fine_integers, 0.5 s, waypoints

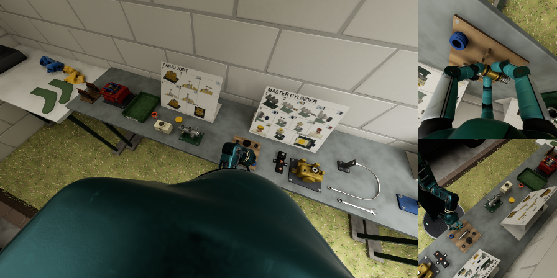R 439 -19 61, 38 3 -92, -8 100 0, 17, tips 0 -15 151, 15 9 152, -15 9 152. Base. Camera 89 28 801, 44 21 -87, 43 -90 0
43852,-1861,6111,-1081,27491,208,1667,0,-1522,15124,1495,863,15198,-1510,872,15184,0,0,0

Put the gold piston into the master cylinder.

42706,6752,12903,-1374,26413,731,161,0,-567,14678,-110,60,14297,92,-29,14284,0,0,0
